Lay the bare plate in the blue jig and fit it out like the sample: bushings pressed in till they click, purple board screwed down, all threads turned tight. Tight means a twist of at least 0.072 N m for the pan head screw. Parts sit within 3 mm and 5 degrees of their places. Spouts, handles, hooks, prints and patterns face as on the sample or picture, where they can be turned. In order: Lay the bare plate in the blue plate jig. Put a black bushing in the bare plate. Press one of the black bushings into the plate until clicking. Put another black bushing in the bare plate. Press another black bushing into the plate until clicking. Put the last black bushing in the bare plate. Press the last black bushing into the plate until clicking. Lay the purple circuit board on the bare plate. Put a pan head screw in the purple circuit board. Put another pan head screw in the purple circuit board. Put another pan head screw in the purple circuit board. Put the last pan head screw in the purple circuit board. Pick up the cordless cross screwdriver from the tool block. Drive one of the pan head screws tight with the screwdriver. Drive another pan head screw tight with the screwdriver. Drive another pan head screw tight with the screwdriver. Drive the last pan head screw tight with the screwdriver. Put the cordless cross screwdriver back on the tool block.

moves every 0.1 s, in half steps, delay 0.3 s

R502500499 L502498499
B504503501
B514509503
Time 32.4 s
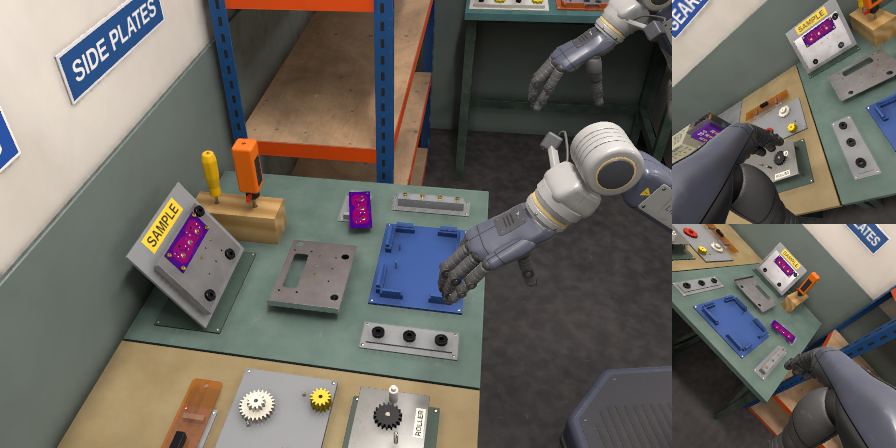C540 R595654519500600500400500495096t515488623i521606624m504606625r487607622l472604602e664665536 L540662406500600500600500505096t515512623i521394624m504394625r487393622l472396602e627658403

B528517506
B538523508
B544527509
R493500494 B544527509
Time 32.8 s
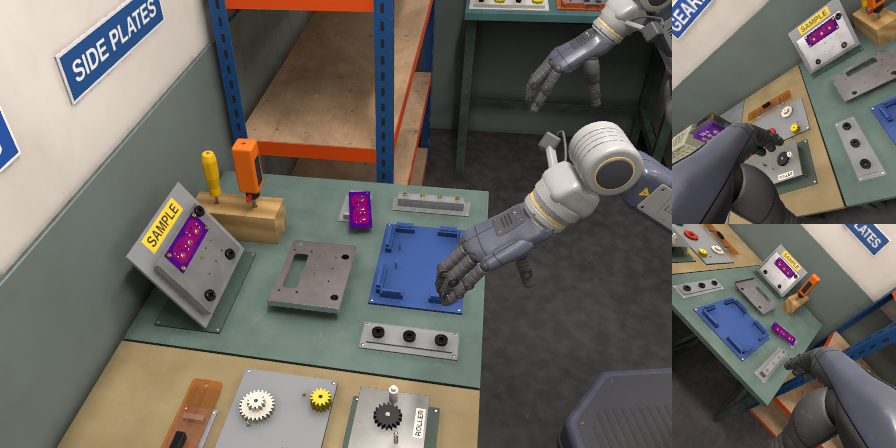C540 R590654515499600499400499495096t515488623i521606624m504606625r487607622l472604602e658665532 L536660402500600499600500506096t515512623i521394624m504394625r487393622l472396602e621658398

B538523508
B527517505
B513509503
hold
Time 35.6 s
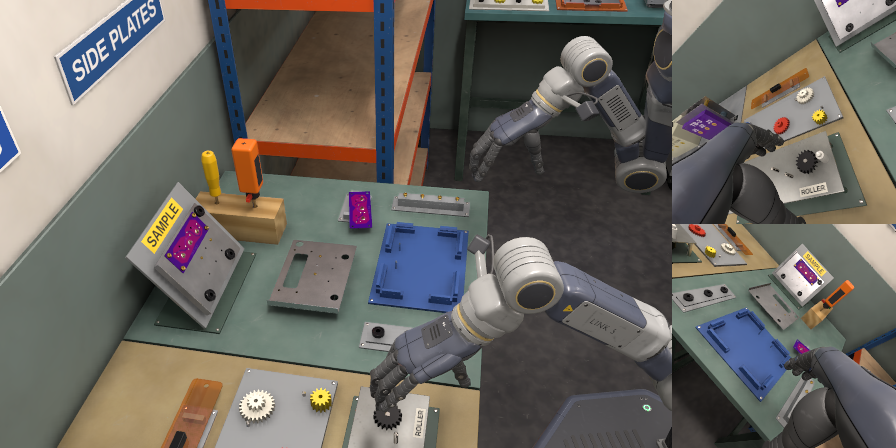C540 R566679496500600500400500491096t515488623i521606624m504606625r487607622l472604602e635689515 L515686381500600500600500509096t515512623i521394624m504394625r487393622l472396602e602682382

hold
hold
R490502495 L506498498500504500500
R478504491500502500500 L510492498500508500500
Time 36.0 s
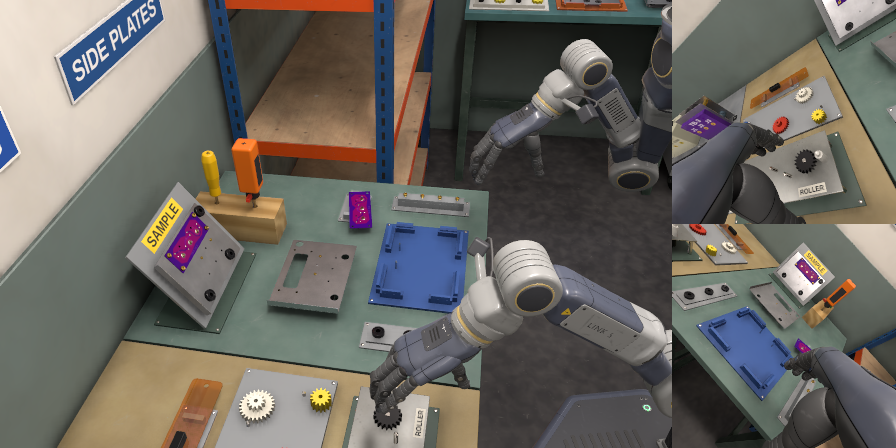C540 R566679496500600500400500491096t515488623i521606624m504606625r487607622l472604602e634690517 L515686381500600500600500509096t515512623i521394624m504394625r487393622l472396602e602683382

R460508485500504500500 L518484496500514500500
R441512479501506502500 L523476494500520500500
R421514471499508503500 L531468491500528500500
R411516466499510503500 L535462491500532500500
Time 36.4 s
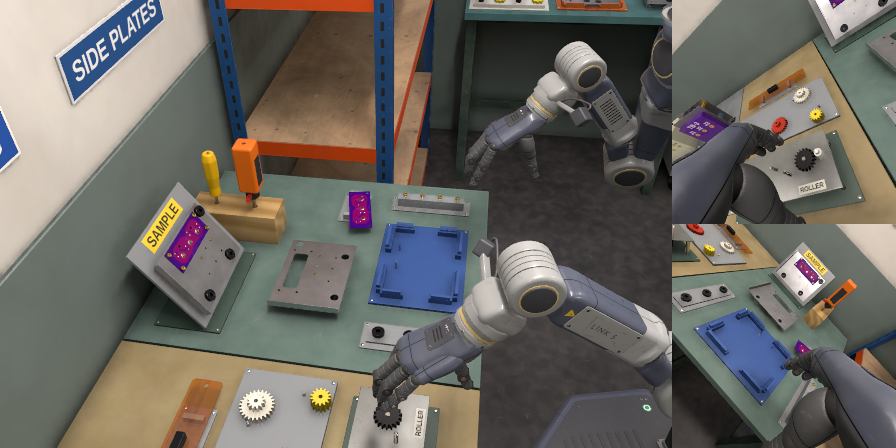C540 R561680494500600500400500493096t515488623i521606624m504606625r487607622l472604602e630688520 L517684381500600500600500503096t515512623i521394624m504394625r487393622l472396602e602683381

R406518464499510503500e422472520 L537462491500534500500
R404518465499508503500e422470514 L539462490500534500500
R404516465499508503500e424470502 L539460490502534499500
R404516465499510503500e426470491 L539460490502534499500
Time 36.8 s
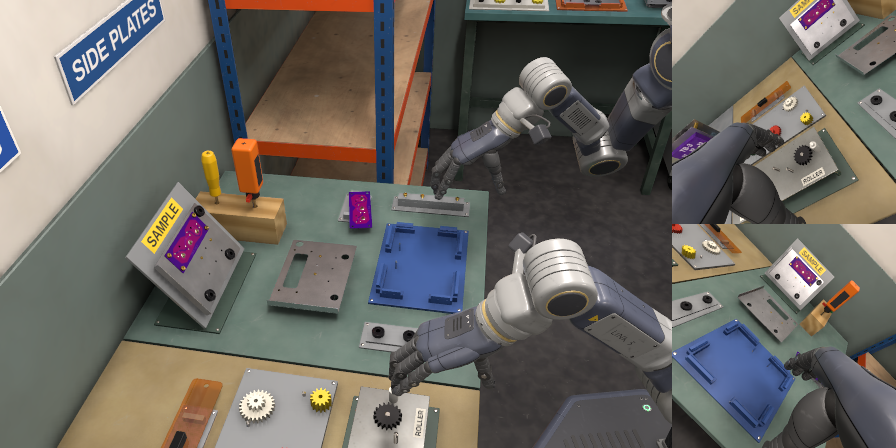C540 R542684487500600500400500499096t515488623i521606624m504606625r487607622l472604602e614683525 L524677379500600499598500479096t515512623i521394624m504394625r487393622l472396602e601681378

R405516467499510503500e429470486 L537462491500534500500
R405518467499510503500e431470480 L537462491500534500500
R405518467499510503500e433468473 L537460491500534500500e493476439
R405518467499510503500e435464468 L535460491500534500500e507472404
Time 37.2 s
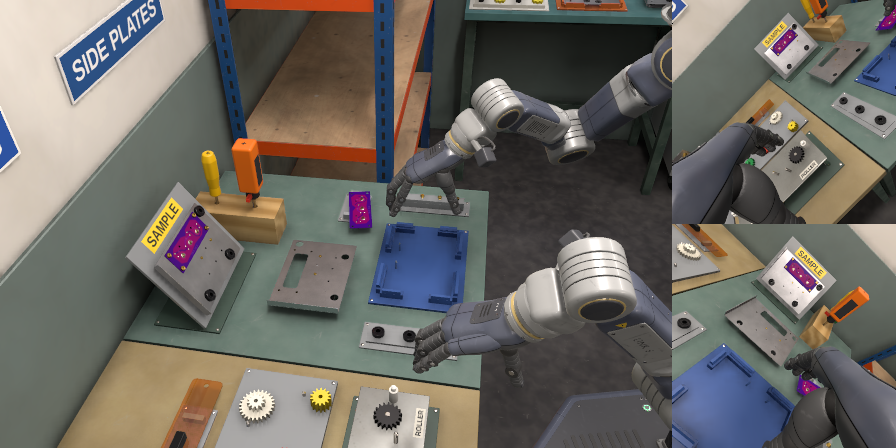C540 R520688479499600499400500506096t515488623i521606624m504606625r487607622l472604602e597676524 L532669377500600500589500455096t515512623i521394624m504394625r487393622l472396602e598678373

R404516465499510504500e437462461 L535468491501528497500e512470410
R407518466499510504500e441462455 L530476493501524497500e511474432
R412528470499508503500e448464451 L520484497501516497500e508480457
R421536476499506503500e456468450 L512490498502510499500e504488475
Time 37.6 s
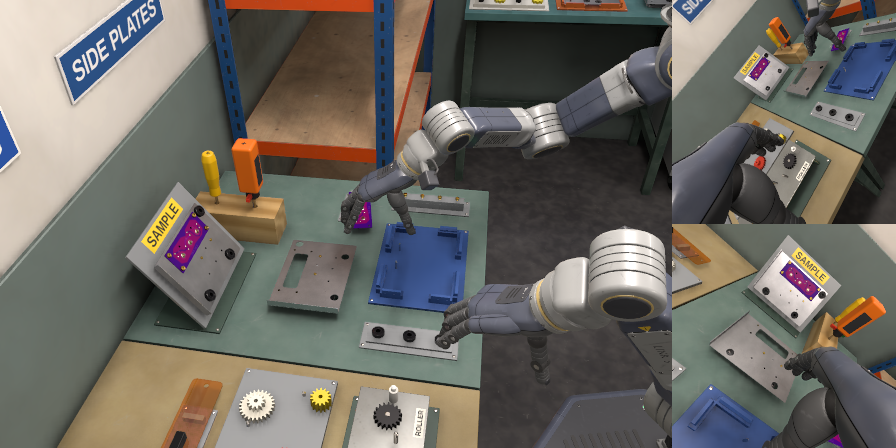C540 R498692472498600499401499513096t515488623i521606624m504606625r487607622l472604602e582668517 L540660375499600499575500434096t515512623i521394624m504394625r487393622l472396602e598673358

R436544483499506503500e469476456 L506494500e500494489
R455548489
R475538494
R487526500
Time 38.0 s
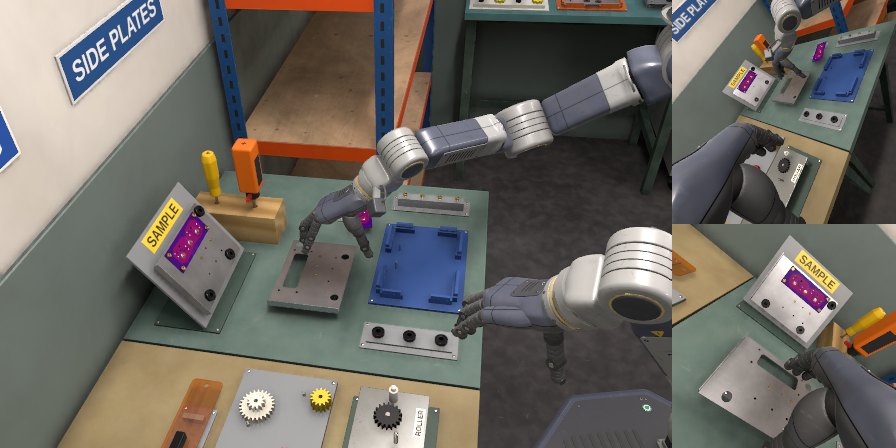C540 R480700465498600498402498519096t515488623i521606624m504606625r487607622l472604602e572661506 L542658374500600500569500427096t515512623i521394624m504394625r487393622l472396602e599670351

hold
R501504502
hold
hold
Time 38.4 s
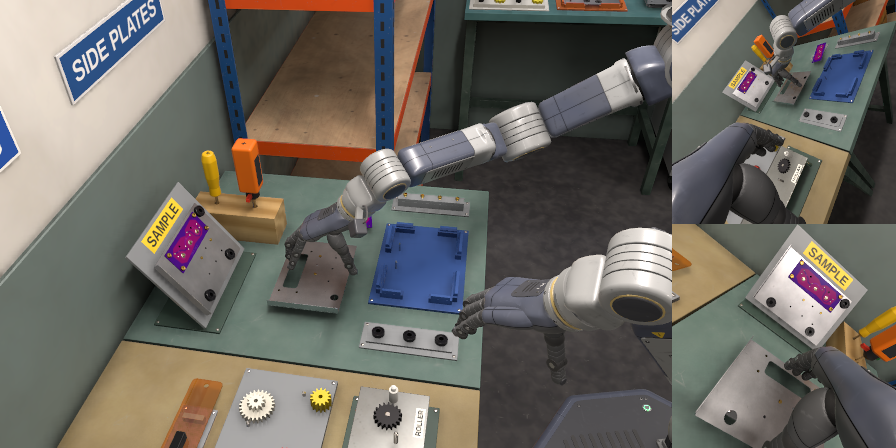C540 R476706464497600498402498519096t515488623i521606624m504606625r487607622l472604602e571660503 L542658374500600500569500427096t515512623i521394624m504394625r487393622l472396602e599670351

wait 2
L503498503
R505498502 L503496503
hold
R503498501
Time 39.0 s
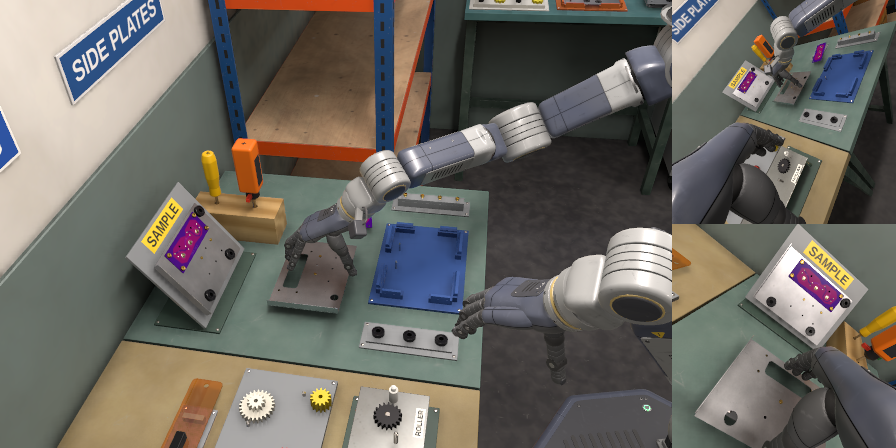C540 R476706464497600498402497519096t515488623i521606624m504606625r487607622l472604602e571660503 L542658375500600500569500428096t515512623i521394624m504394625r487393622l472396602e599670351

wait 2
R503508501
R503520501
R503530501
R501532502
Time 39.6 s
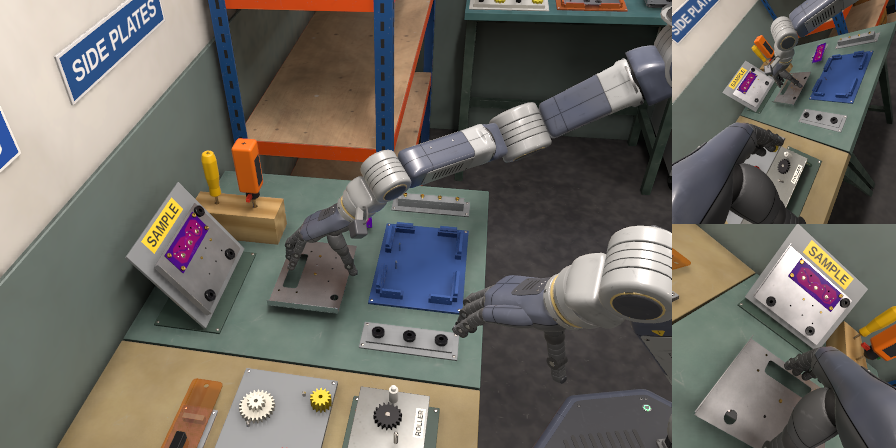C540 R476706464497600498402497519096t515488623i521606624m504606625r487607622l472604602e571660503 L543658375500600500569500428096t515512623i521394624m504394625r487393622l472396602e599670351

R501528502
R503520501
R503510501
hold
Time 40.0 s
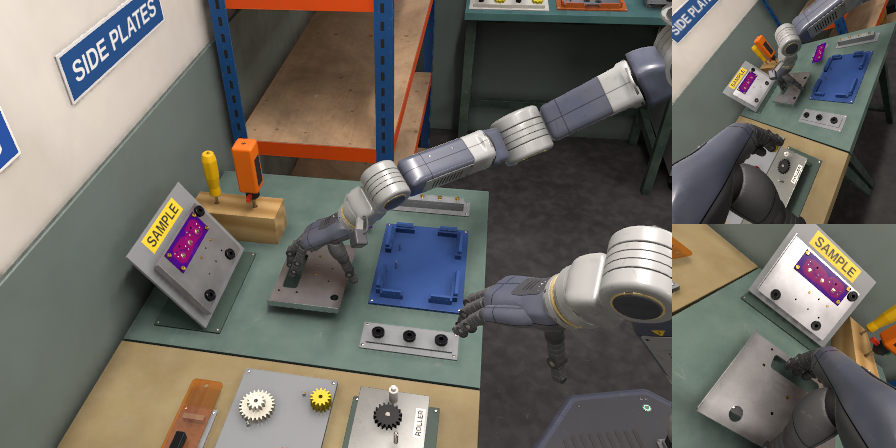C540 R476712464497600498402497519096t515488623i521606624m504606625r487607622l472604602e572662502 L543658375500600500569500428096t515512623i521394624m504394625r487393622l472396602e599670351

hold
Rt500504501i500496501m500496500r500496500l500497502
Rm500495500r500495500
Ri500494501m500495500r500495500l500497502
Rt500507500i500494500m500495500r500495500l500496502
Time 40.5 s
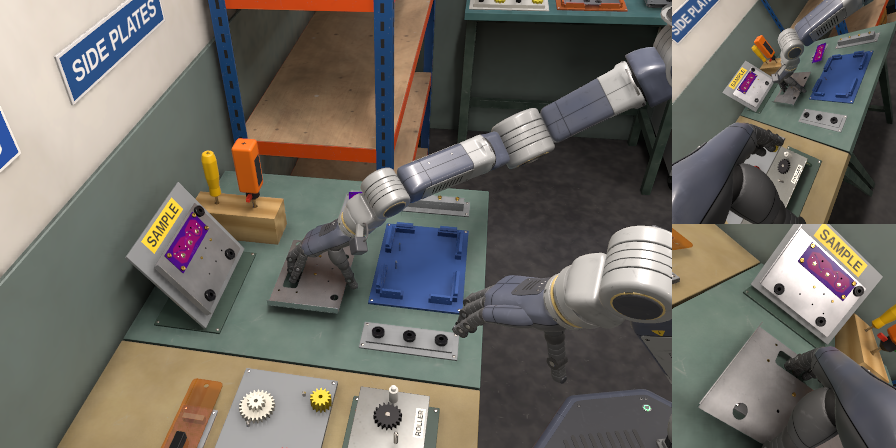C540 R476715465497600498402497519096t515489623i521605625m504606625r487606622l472604603e572663501 L543658375500600500569500428096t515512623i521394624m504394625r487393622l472396602e599670351

Rt500506500i500495500m500495500r500495500
Rt500504500i500500499m500495500r500495500l500497501
Rt500499500i500501500m500495500r500495500
Rm500499500r500501500
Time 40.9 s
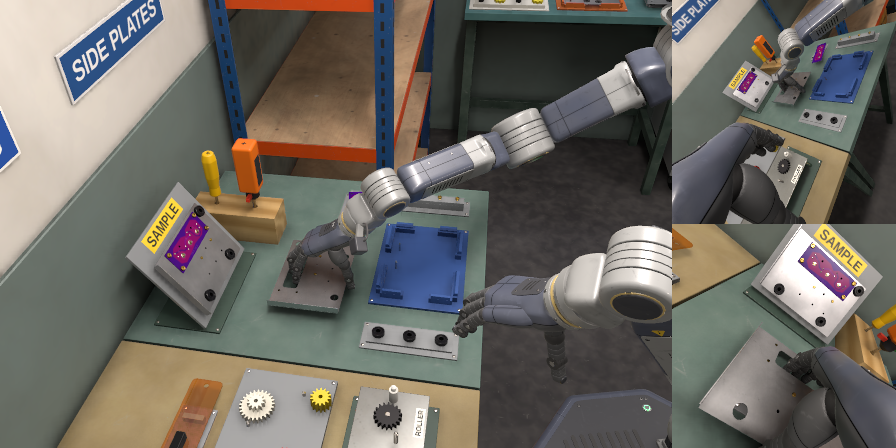C540 R476715465497600498402497519090t515494624i521598625m504600625r488600622l472599605e572663501 L543658375500600500569500428096t515512623i521394624m504394625r487393622l472396602e599670351

Rt499509501i500495501r500499500l500496502
Rt499516502i500492501
Rt500516502i500492501m500498500
Rt500513501m500497500r500497501
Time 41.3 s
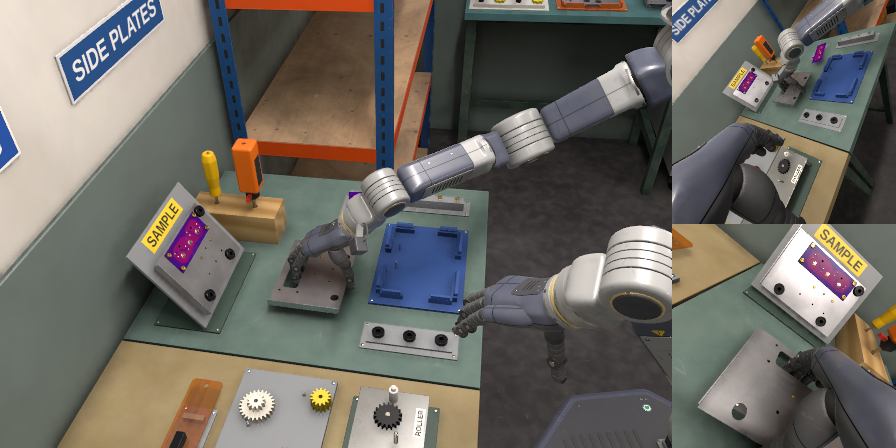C540 R476715465497600498402497519089t515494624i521598625m504597625r487598622l472597606e572663501 L543658375500600500569500428096t515512623i521394624m504394625r487393622l472396602e599670351

hold
Rt500512501
Rr500498500
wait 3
R502496499
R502488499
R504476501
R512460504
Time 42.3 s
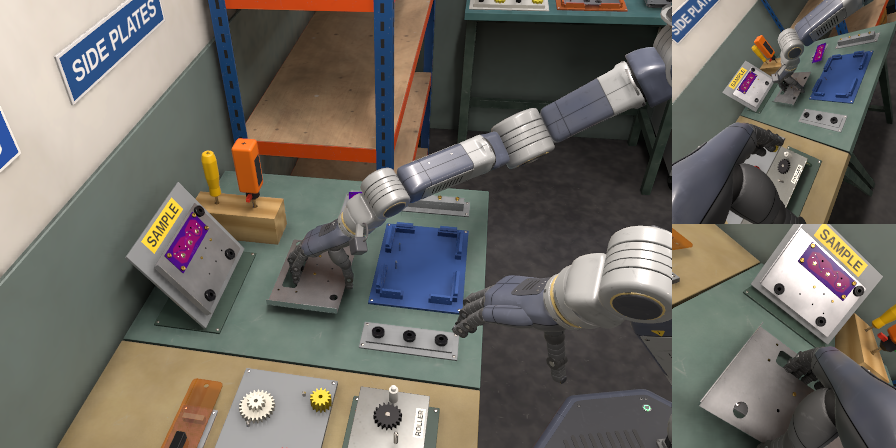C540 R476715465497600498402497519086t515497624i521598625m504597625r487598621l472593608e572663501 L542658375500600500569500428096t515512623i521394624m504394625r487393622l472396602e599670351

R523450504
R550460509e521516535
R578476514e540534545
R595490516e556546543
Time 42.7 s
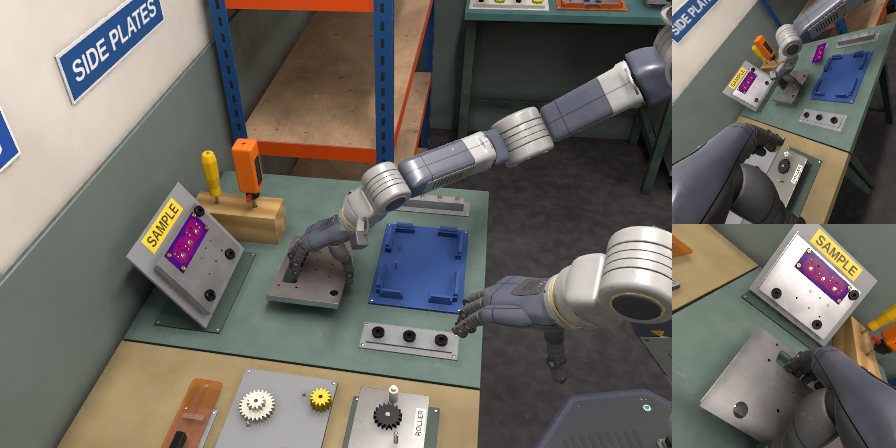C540 R477709465497600498402497519086t515497624i521598625m504597625r487598621l472593608e573663504 L542658375500600500569500428096t515512623i521394624m504394625r487393622l472396602e599670351

R602496518e564550536
R604500517e570550530
R604500517e574548522
R604500517e579546514
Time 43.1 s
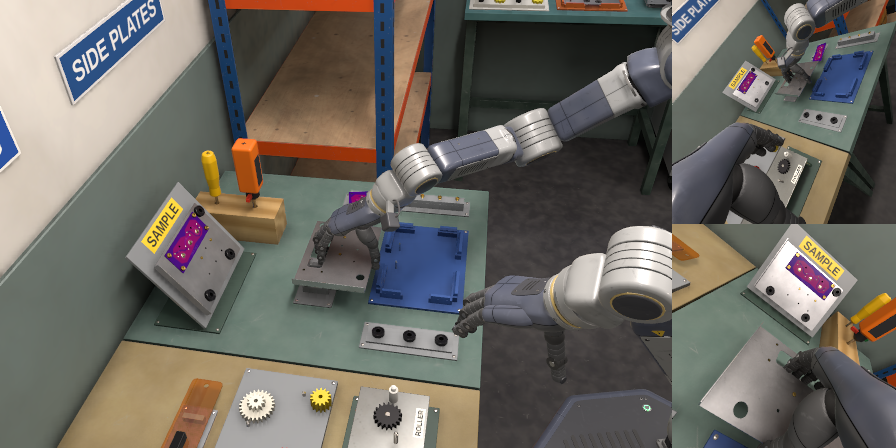C540 R492705467496600498402497519086t515497624i521598625m504597625r487598621l472593608e581670512 L543658375500600500569500428096t515512623i521394624m504394625r487393622l472396602e599670351

R602502518e583544506
R588504515e576536498
R567508509
R538516505
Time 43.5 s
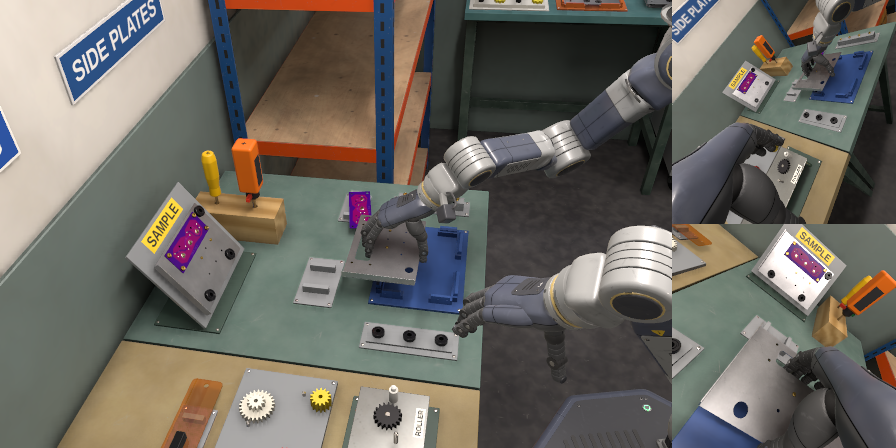C540 R514705471496600498402497519086t515497624i521598625m504597625r487598621l472593608e598681517 L543658375500600500569500428096t515512623i521394624m504394625r487393622l472396602e599670351

R515518501
R504512501
hold
hold
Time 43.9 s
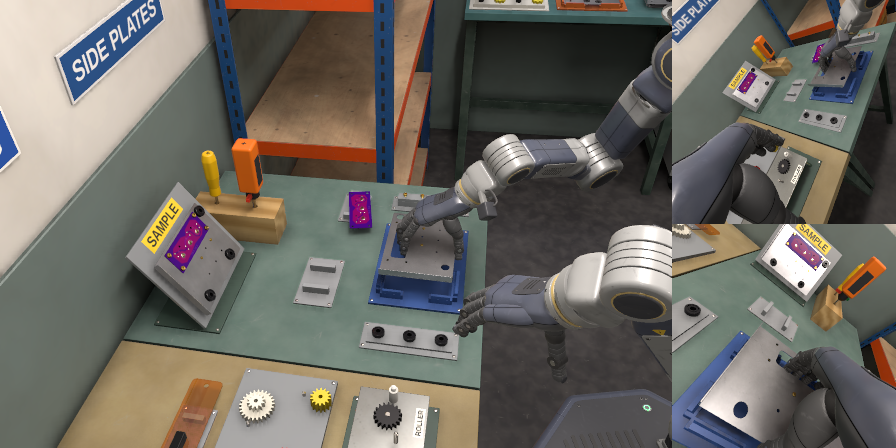C540 R529707473497600498402497519086t515497624i521598625m504597625r487598621l472593608e614688515 L543658375500600500569500428096t515512623i521394624m504394625r487393622l472396602e599670351

hold
R501508502
R501518502502498499500
R501522502
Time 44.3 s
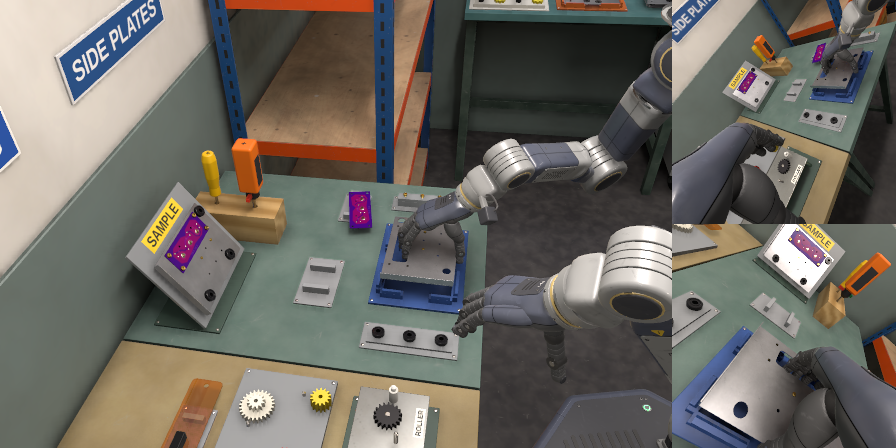C540 R529709473497600498402498519086t515497624i521598625m504597625r487598621l472593608e614688514 L543658375500600500569500428096t515512623i521394624m504394625r487393622l472396602e599670351

R503520501
R502518499
R502514499
R503508501
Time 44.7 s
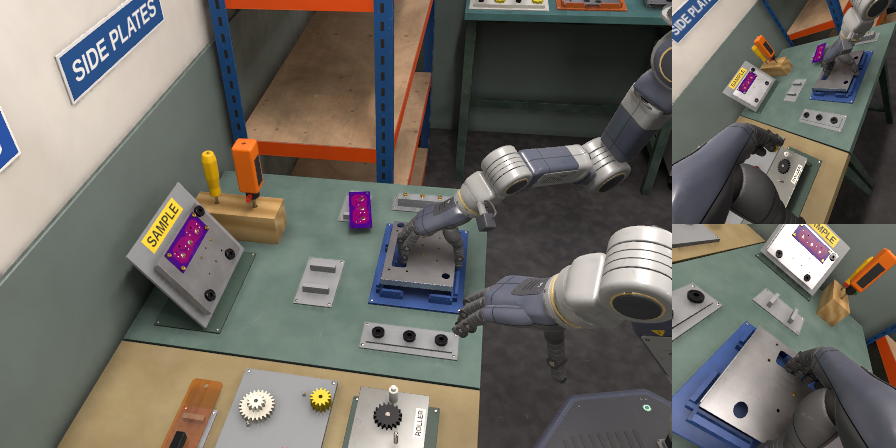C540 R529713474498600499402498518086t515497624i521598625m504597625r487598621l472593608e617689513 L542658375500600500569500428096t515512623i521394624m504394625r487393622l472396602e599670351

hold
hold
hold
Rt500506501i500496501m500498500r500499500
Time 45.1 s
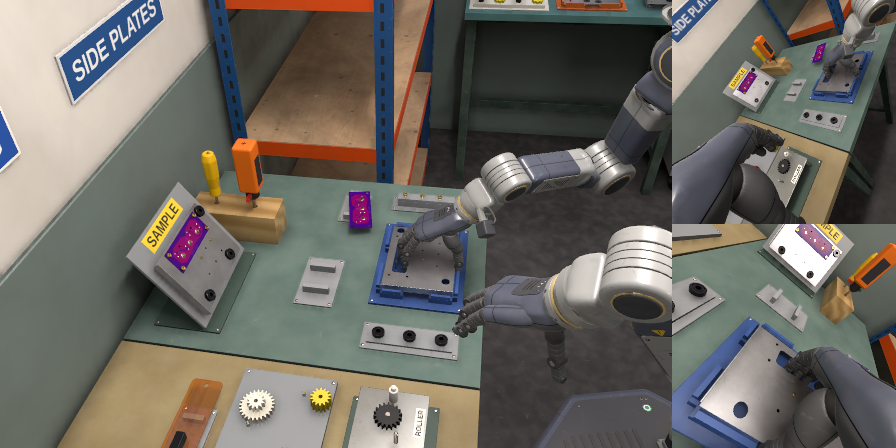C540 R529716474498600499402498518087t515496624i521598625m504597625r487598621l472593608e618690512 L542658375500600500569500428096t515512623i521394624m504394625r487393622l472396602e599670351

Rt500499500i500499500m500499500r500499500
Rt500498500i500501500m500502500r500502500l500502500
Rt500498500i500503500m500503500r500503500l500503499
Rt500497500i500504500m500505500r500505500l500504498
Rt500493499i500507499m500508500r500507500l500508496
Rr500506500l500508496
Rt500497499
Rl500505497
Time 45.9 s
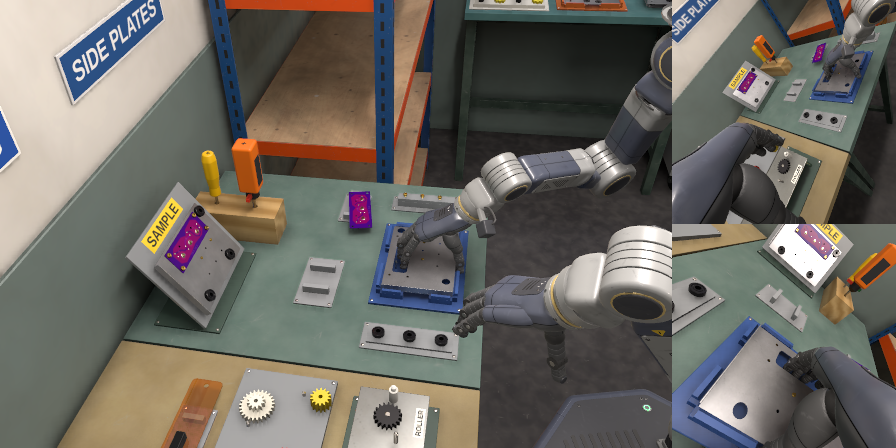C540 R529716474497600499402498518095t515492624i521602625m504601625r487602621l472596607e618690512 L543658375500600500569500428096t515512623i521394624m504394625r487393622l472396602e599670351

Rl500502499
hold
hold
hold
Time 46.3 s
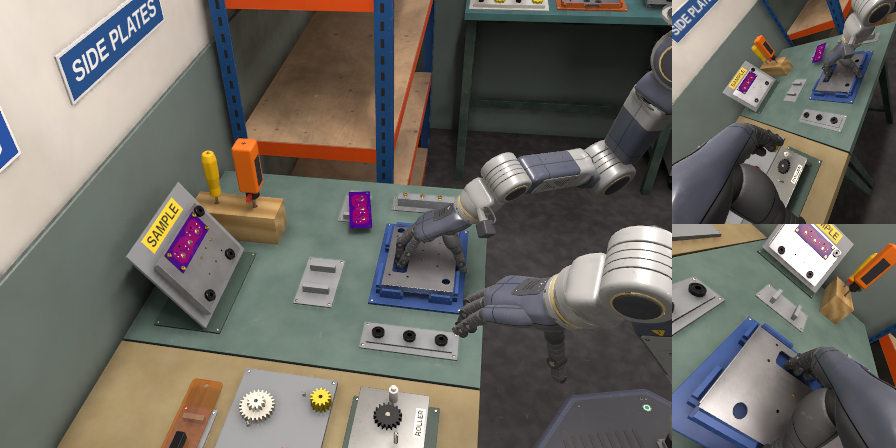C540 R529716474497600499402498518096t515488623i521606624m504606625r487607621l472604602e618690512 L543658375500600500569500428096t515512623i521394624m504394625r487393622l472396602e599670351

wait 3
R502496499
R502490499
R501480502501500497500
R501468502
R502468499501500497500e468486516
R502476499501502497500
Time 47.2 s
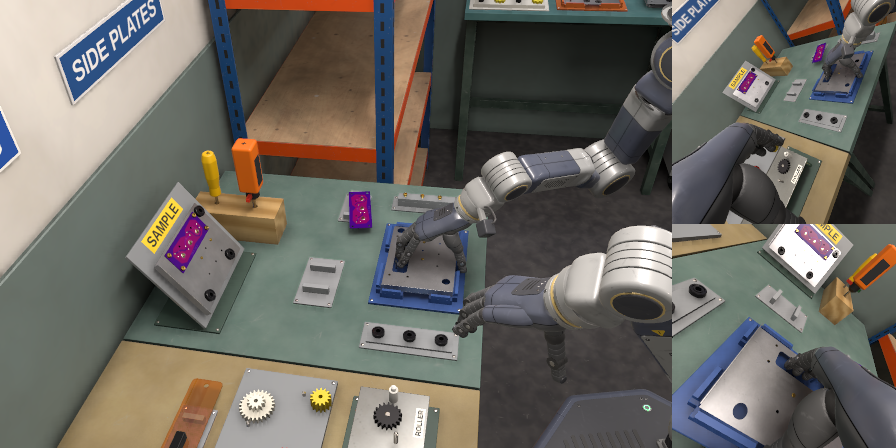C540 R529715473498600499402498518096t515488623i521606624m504606625r487607621l472604602e617689513 L543658375500600500569500428096t515512623i521394624m504394625r487393622l472396602e599670351

R503486501
R503494501
hold
hold
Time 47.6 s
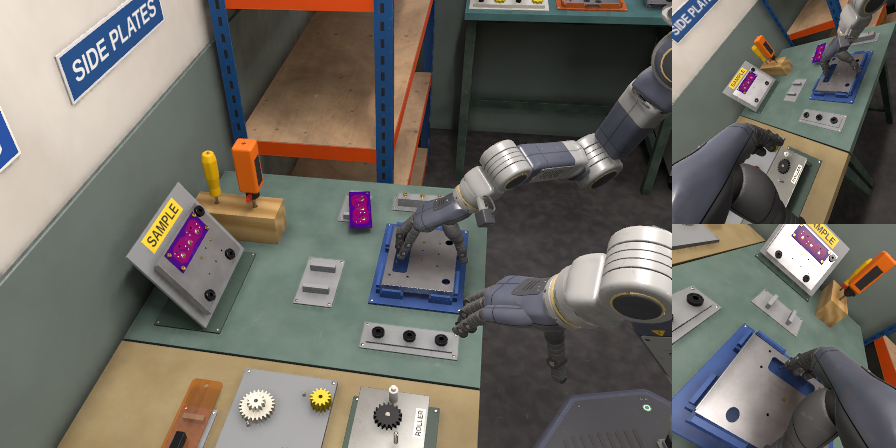C540 R529708473500600500402500519096t515488623i521606624m504606625r487607621l472604602e611687515 L542658375500600500569500428096t515512623i521394624m504394625r487393622l472396602e599670351

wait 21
Rr500493501l500499500
Ri501499500m501500500r500467498l501482507
Ri502499500m502500500r502438474l505451500
Rm502500500r503443449l507437474
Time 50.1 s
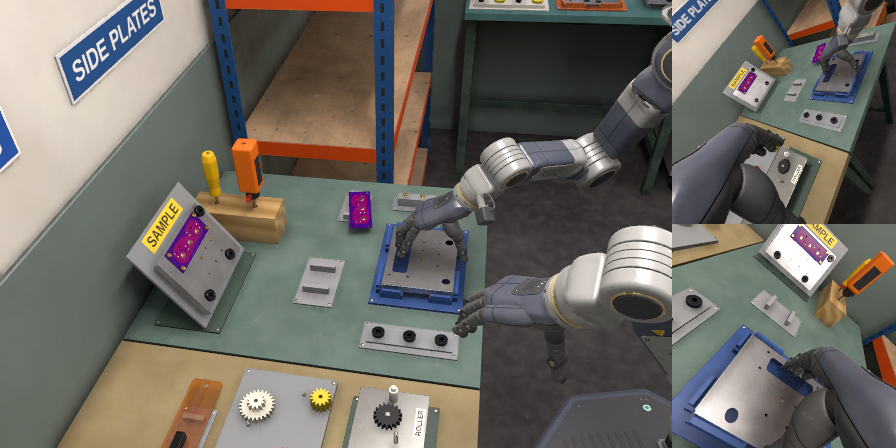C540 R529708473500600500402500519096t515488623i521606624m504606625r487606622l472604602e611687515 L543658375500600500569500428096t515512623i521394624m504394625r487393622l472396602e599670351

Rr503469452l505456455
Ri501501500l502484459
Rl500499480
Rr500500495l501501493
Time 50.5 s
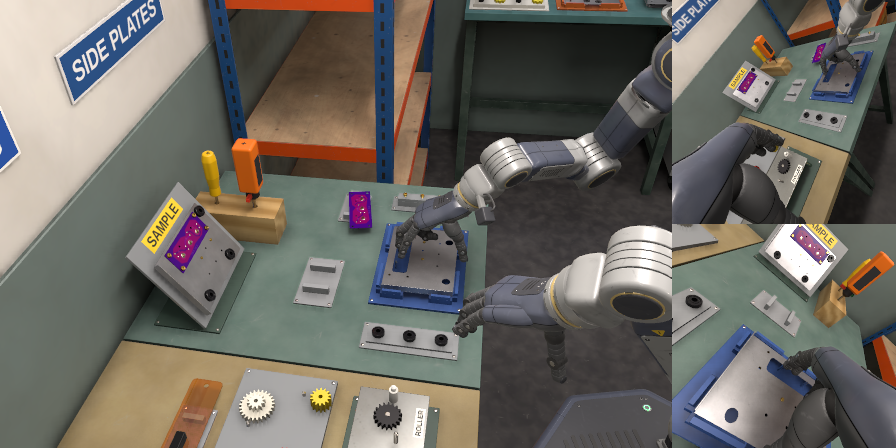C540 R529708473500600500402500519096t515488623i523605624m506606625r490540577l478539581e611687515 L543658375500600500569500428096t515512623i521394624m504394625r487393622l472396602e599670351

hold
Rr500500498
Rt500506502i500495501m500497500r500500499
R502492499t500517502i500485501m500489500
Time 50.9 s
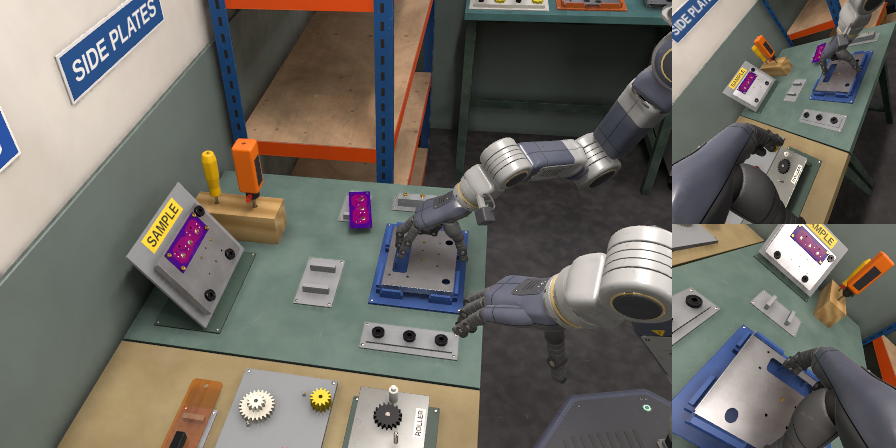C540 R529708473500600500402500519096t515488623i524606624m506606625r490540567l479539560e611687515 L543658375500600500569500428096t515512623i521394624m504394625r487393622l472396602e599670351

R501484497500498500500t500517501i500485501m500488500
R501486480500490500500i500488500m500488500
R502494459500482500500t500510500i500488500m500488500
R501498440500474500500t500515500i500488500m500488500
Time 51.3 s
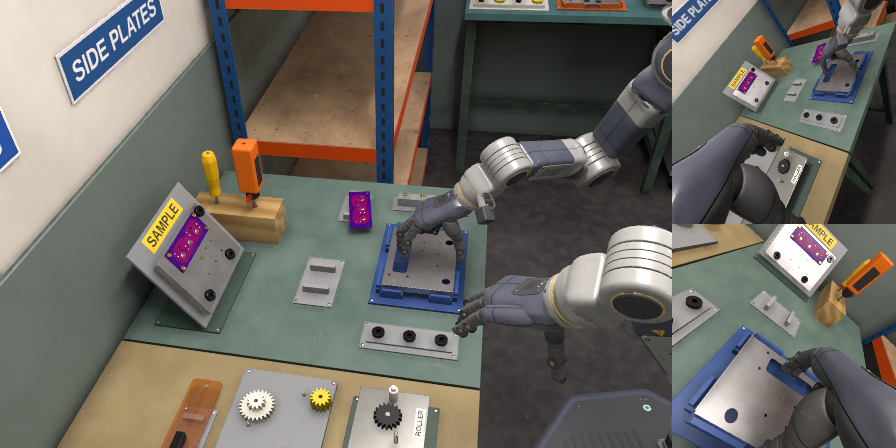C540 R529707473500600500402500519085t515498625i524596626m506599625r490540567l479539560e611687515 L543658375500600500569500428096t515512623i521394624m504394625r487393622l472396602e599670351

R501500427500468500500t500516500i500488500m500488500
R502498423500466500500i500488500m500488500e458482496
R501498421500464500500t500502500i500495500m500488500e456480495
R501498421498464501500t500501500i500495500m500495500e456480491
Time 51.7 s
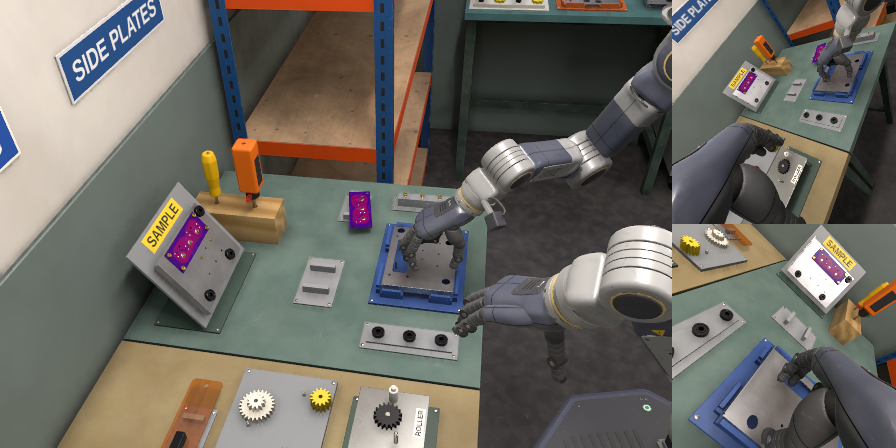C540 R529706461500600500400500500049t515517624i524579625m506583625r490540567l479539560e605685515 L543658375500600500569500428096t515512623i521394624m504394625r487393622l472396602e599670351

R501500421498466501500t500502500m500495500
R502500423500466500500i500497499m500499499r500500499l500500499
R502498425500466500500t500501500i500499500m500498500
R502504435498472501500t500502500i500499500m500499500
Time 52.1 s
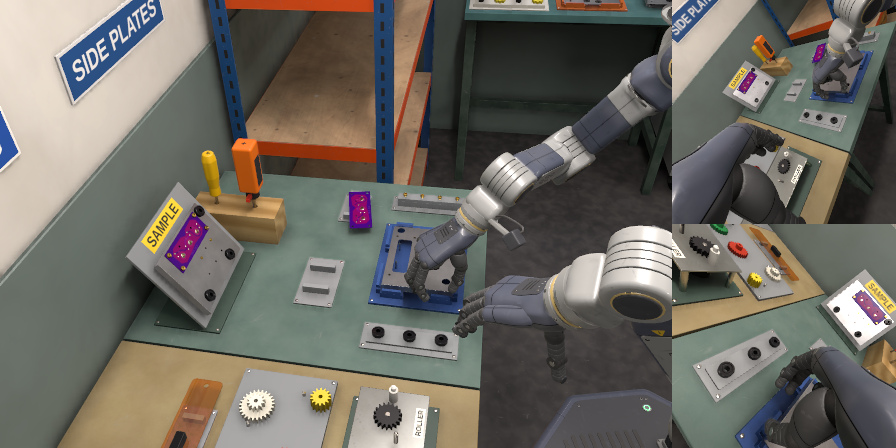C540 R529706445500600500403500476037t515521624i524572625m506573625r490540567l479539560e597681514 L542658375500600500569500428096t515512623i521394624m504394625r487393622l472396602e599670351

R502512452498480501500t500501500i500501500
R501516474498488501500l500500501
R501518491
R503512501
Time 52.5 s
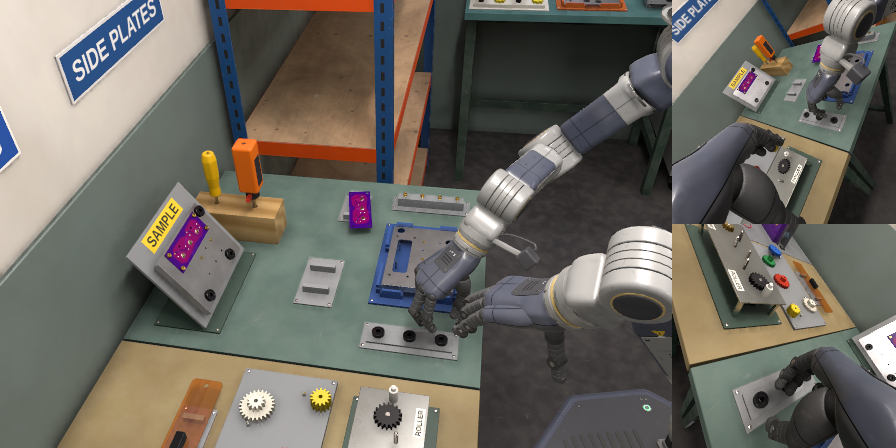C540 R529708429500600501412501453032t515523624i524570625m506571625r490540566l479539559e588677508 L542658375500600500569500428096t515512623i521394624m504394625r487393622l472396602e599670351

R503504503
R503500501
hold
hold
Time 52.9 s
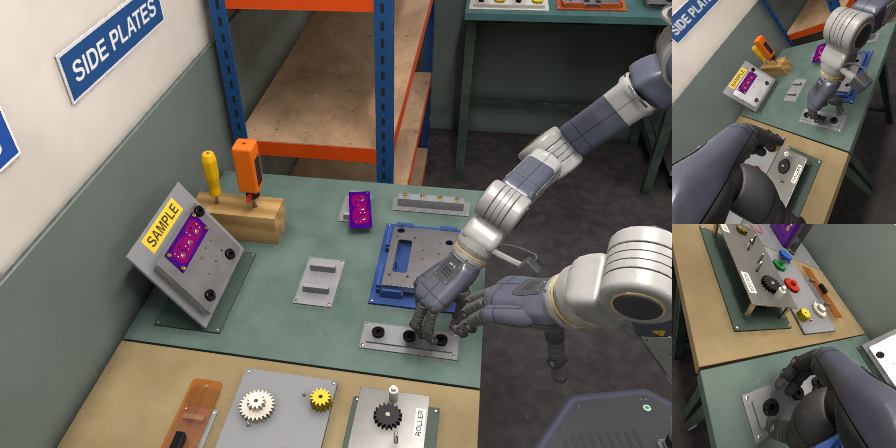C540 R528710427500600500413500451032t515524624i524571625m506570625r490540566l479539560e588678507 L543658375500600500569500428096t515512623i521394624m504394625r487393622l472396602e599670351

R501506502500498500500e495496504
R501514502
R501518502
R503518501
R503512501
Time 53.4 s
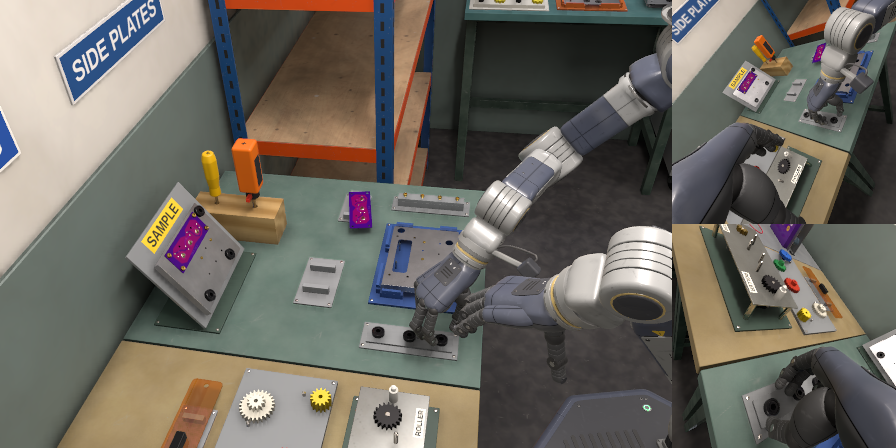C540 R529711427500600500413500451032t515524624i524571625m506570625r490540566l479539560e588677508 L543658375500600500569500428096t515512623i521394624m504394625r487393622l472396602e599670351

hold
hold
Rt500502500i500499500m500498500
Rt500505500i500497500m500495500
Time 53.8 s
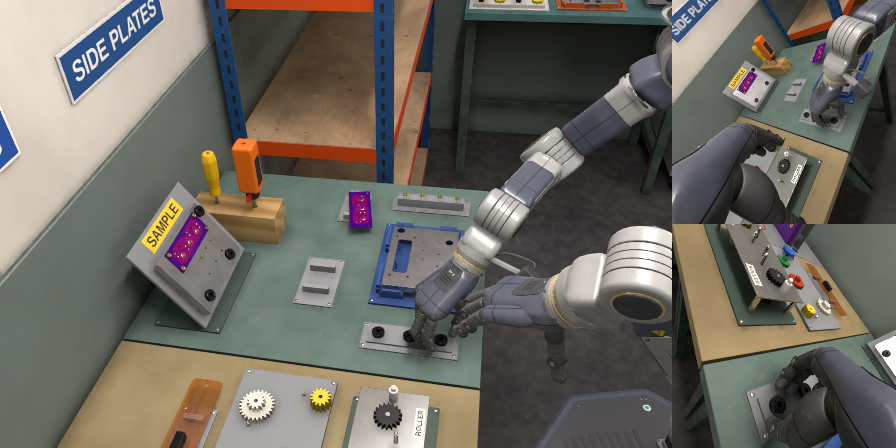C540 R529715427500600500413500451032t515524624i524571625m506570625r490540566l479539560e590678508 L543658375500600500569500428096t515512623i521394624m504394625r487393622l472396602e599670351

hold
Rt500505500i500496500m501495500
Rt500504500i500497500m501495500
Rt500504500i500496500m500495500
Rt500504500i500496500m500495500
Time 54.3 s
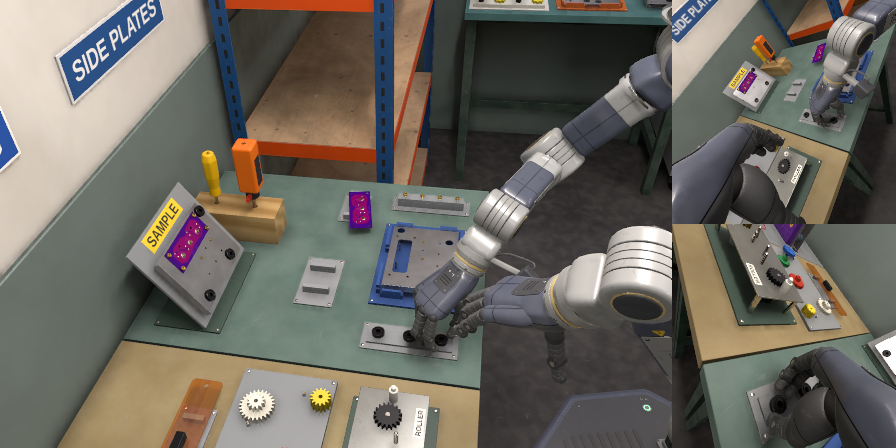C540 R529715427500600500413500451023t515528624i524568625m506565625r490540566l479539560e590678508 L543658375500600500569500428096t515512623i521394624m504394625r487393622l472396602e599670351

Rt499499500m499500500
Ri500496501
Ri500496500m500501499
Ri500495500
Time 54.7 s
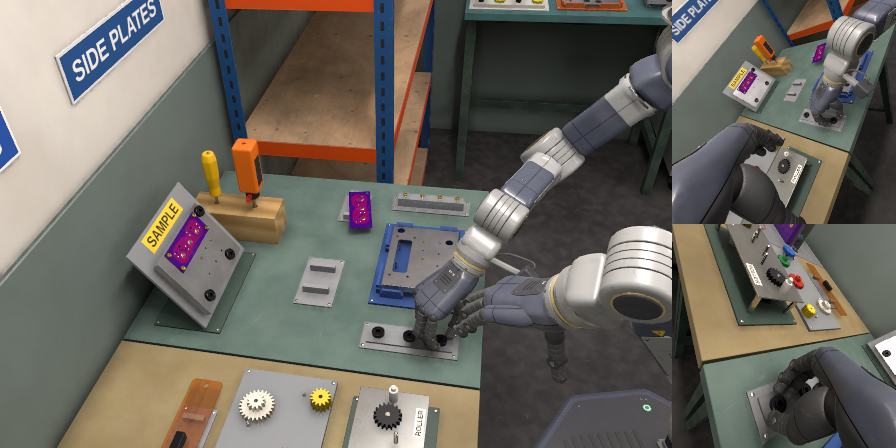C540 R528715427500600500413500451018t515530625i524563625m506562626r490540566l479539560e590678508 L543658375500600500569500428096t515512623i521394624m504394625r487393622l472396602e599670351

Ri500494500
Rt501503499i500499500m500499500
Rt501506499i499499499m500498500r500501499l500500498
Rr500500497
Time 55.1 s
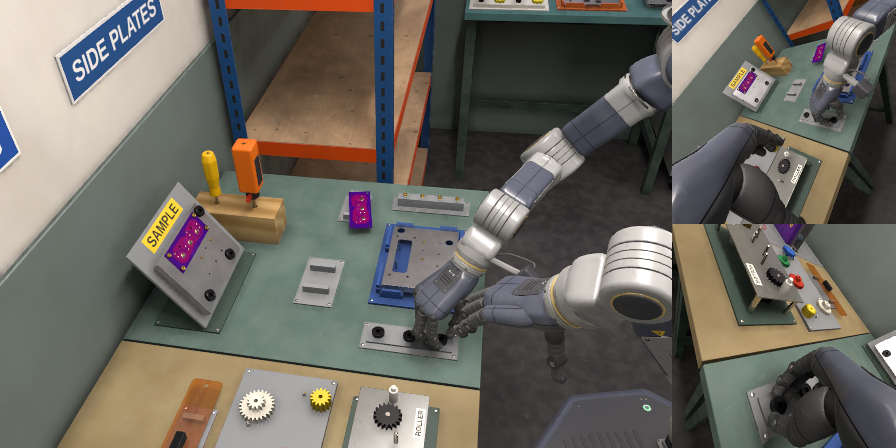C540 R528715427500600500413500451018t515529625i524559626m506563625r490540566l479539560e590678508 L543658375500600500569500428096t515512623i521394624m504394625r487393622l472396602e599670351

Ri499497499m500498499l501500497
Rr500500497
Rt500505499m500497499l501500498
Rr500501498l500501498
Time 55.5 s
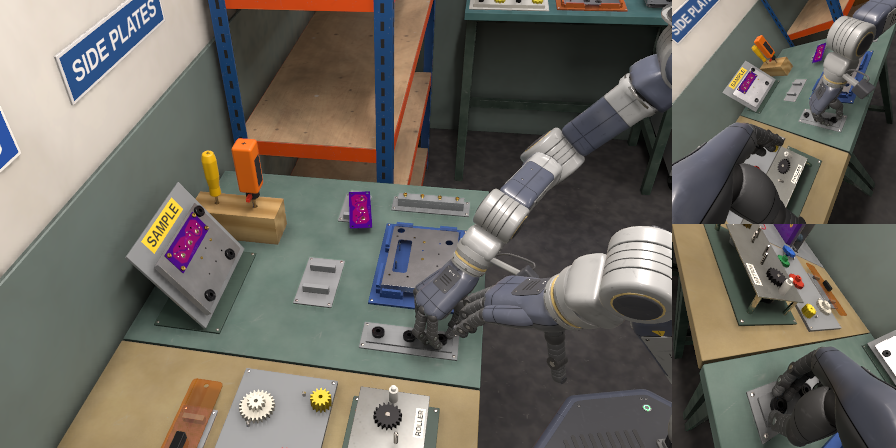C540 R529715427500600500413500451016t515531624i524560625m506563625r490540563l478539558e590678508 L543658375500600500569500428096t515512623i521394624m504394625r487393622l472396602e599670351

Rr500501498
Rl500501498
R501490502
R501478502
R503464509
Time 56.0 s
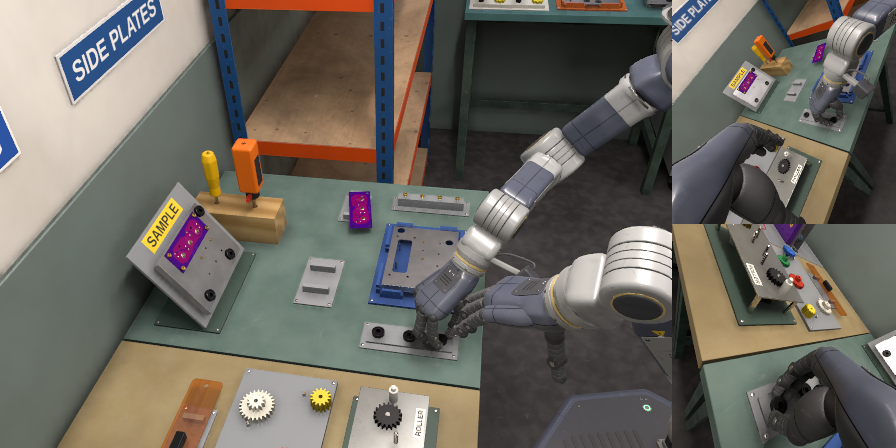C540 R529715427500600500413500451015t515530625i524559626m506562625r490541561l479540555e590678508 L543658375500600500569500428096t515512623i521394624m504394625r487393622l472396602e599670351

R506454521
R510462552
R517478581e541510549
R519492599t500506499r500501499e560516555
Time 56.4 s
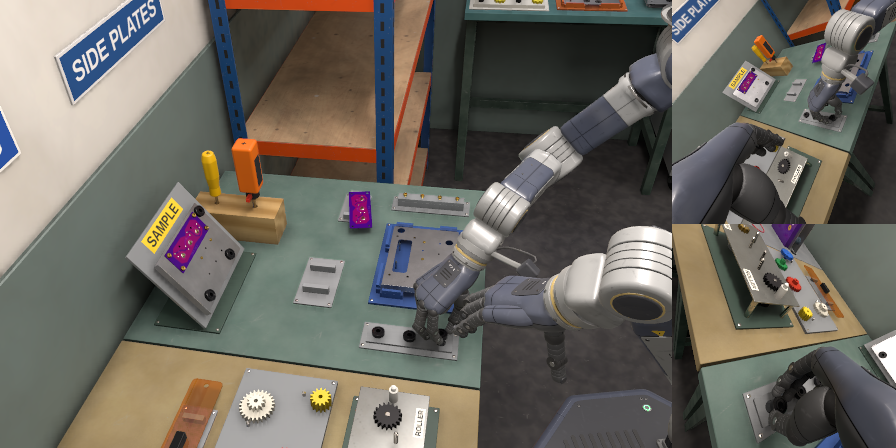C540 R529709429500600500413500451015t515530625i524559626m506562625r490541560l479541554e589677509 L542658375500600500569500428096t515512623i521394624m504394625r487393622l472396602e599670351

R519498606500502500500t500507498e571520549
R518500596i500496499m500497499r500501498l500500499e569518539
R515500582500500500500t501507498e559512527
R510508552l500500499e540508515
